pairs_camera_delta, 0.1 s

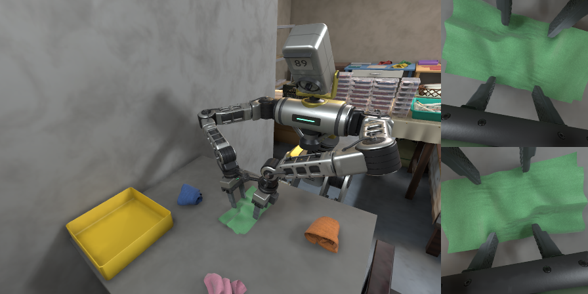R 76 221 896, 24 91 33, -62 41 -67, 60. L 156 245 835, -8 82 57, 62 -41 67, 64. Base. Camera 637, -8 -89 -45

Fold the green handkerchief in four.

R: position x=+0 y=+0 z=+0 | L: position x=+0 y=+0 z=+1 rotation rx=-0.1 ry=+0.0 rz=+0.0 | base forward=+0 left=+0 turn_left=+0.0
